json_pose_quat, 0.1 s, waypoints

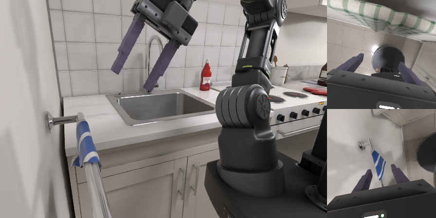R 347 -207 1181, 50 0 -87, -87 -1 -50, 60. L 326 198 1068, 0 0 -100, 0 -100 0, 110. Camera 461 147 1246, -42 -84 -33, -90 44 4
{"right": {"position": [0.347, -0.207, 1.181], "rotation": [0.182, -0.685, 0.681, -0.183], "gripper": 0.060}, "left": {"position": [0.326, 0.198, 1.068], "rotation": [0.000, -1.000, 0.000, 0.000], "gripper": 0.110}}

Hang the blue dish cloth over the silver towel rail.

{"done": true}
